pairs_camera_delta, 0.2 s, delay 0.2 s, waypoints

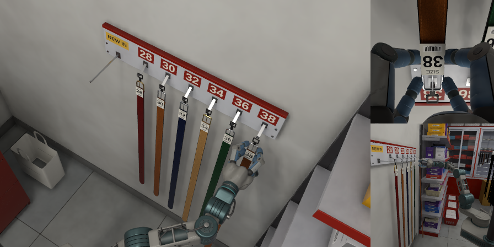R 235 102 1383, 51 -68 53, -55 -73 -42, 49, tips 0 -32 156, 33 0 156, 0 36 157, -35 0 156. Base. Camera 2443, 9 -57 -82

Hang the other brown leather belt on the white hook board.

position x=+10 y=-13 z=+16 rotation rx=+0.0 ry=-0.3 rz=-0.3 grip=-15 thumb thumb_x=+0 thumb_y=+17 thumb_z=-7 index index_x=-29 index_y=+4 index_z=-14 middle middle_x=+0 middle_y=-34 middle_z=-17 ring ring_x=+31 ring_y=+4 ring_z=-15 | base forward=+0 left=+0 turn_left=+0.0
